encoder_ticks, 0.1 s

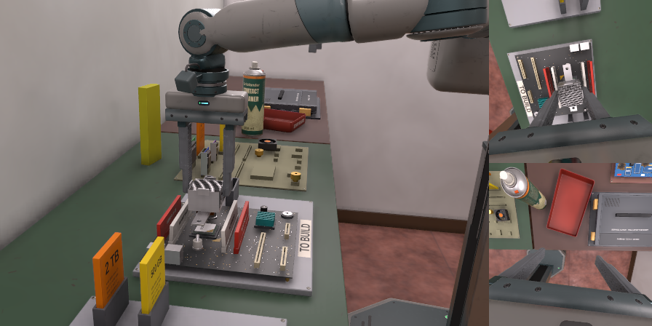R joints 102 59 -85 125 -76 99 -113, 475 -295 271, 0 0 -100, 0 -100 0, 128. L joints 98 78 -108 88 -88 80 -73, 525 631 105, 0 0 -100, 99 13 0, 58. Torso joints 789. Base. Camera 265 1342 411, 25 -91 -33, -96 -27 3
3209,2719,1078,3468,1180,3171,764,128,3162,2935,819,3048,1049,2957,1213,58,789,0,0,2048

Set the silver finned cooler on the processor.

3208,2720,1078,3468,1180,3171,764,128,3158,2933,802,3037,1048,2935,1205,52,789,0,0,2048
